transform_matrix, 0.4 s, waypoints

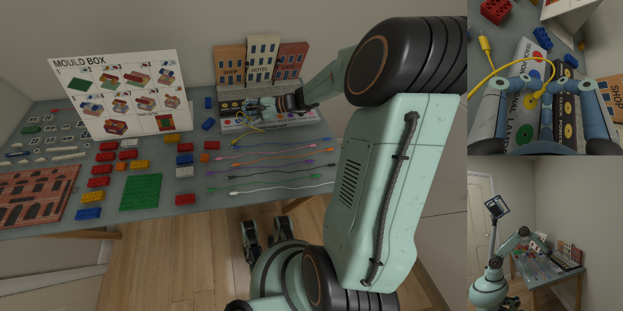R 529 102 58, 28 82 -50, 95 -18 24, 6, tips 0 -13 132, 6 7 130, -7 8 131. Base. Camera 51 202 552, 49 -6 -87, -12 -99 0
matrix: -0.104 0.954 0.280 0.529 0.543 -0.182 0.820 0.102 0.833 0.237 -0.499 0.058; gripper: 0.006; thumb: 0.000 -0.013 0.132; index: 0.006 0.007 0.130; middle: -0.007 0.008 0.131
base: 0.000 0.000 0.000

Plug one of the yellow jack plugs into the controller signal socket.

matrix: -0.103 0.954 0.281 0.529 0.543 -0.182 0.820 0.100 0.833 0.237 -0.499 0.053; gripper: 0.000; thumb: 0.000 -0.001 0.124; index: -0.003 -0.003 0.121; middle: 0.004 -0.002 0.121
